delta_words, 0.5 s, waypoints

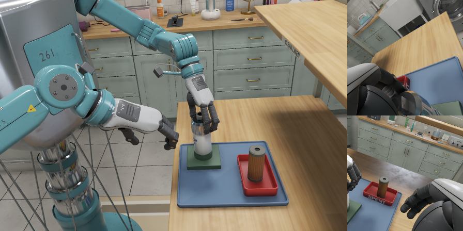R -78 344 480, 7 91 40, 99 0 -16, 55, tips 15 12 124, 21 82 125, 4 82 125. L 40 442 679, 0 100 -1, -47 1 88, 50, tips 17 -13 125, 20 -78 125, 4 -77 125. Base. Camera 1378, -5 51 86, 100 9 0

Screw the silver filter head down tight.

R right 0 open 1t500500500i500500500m500500500 L right 0 cw 6 close 15t496469492i500521495m501512497 B500500500
